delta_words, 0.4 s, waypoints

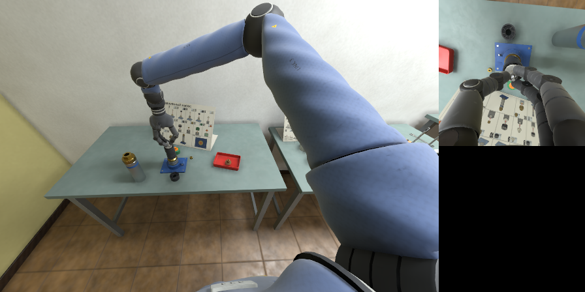R -281 512 616, 0 100 0, -100 0 -5, 3, tips 0 -15 177, 15 11 178, -15 10 178. Base. Head -16 41. Camera 706, 0 66 75, 100 0 0

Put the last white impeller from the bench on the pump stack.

R up 3 near 1 ccw 1 open 7t500496501i500504500m500504500 B500500500 E501500
